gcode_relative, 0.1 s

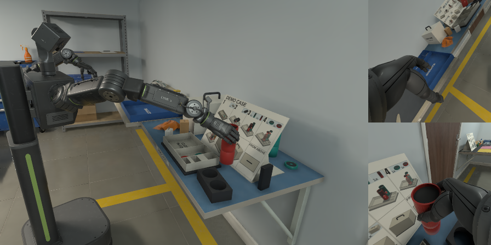R 537 -744 986, 72 7 -69, 8 -100 -1, 52, tips 13 5 105, 17 69 105, 3 70 105, -11 68 102, -23 65 92. L 343 328 1068, 14 -11 -98, -75 64 -18, 71, tips 13 3 104, 20 -81 106, 5 -81 106, -9 -34 56, -18 -33 50. Base. Camera -160 -1262 1357, 61 71 -36, 77 -64 3

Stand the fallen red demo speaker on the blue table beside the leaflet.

T1 G91 G1 X0.7 Y-1.1 Z-11.1 A-0.3 B0.3 C-0.5 S37.2
T1 M100 (thumb) -1.2 0.0 0.1
T1 M100 (middle) -1.5 0.0 0.0
T2 G91 G1 X0.0 Y0.0 Z0.0 A0.0 B0.0 C0.0 S71.3
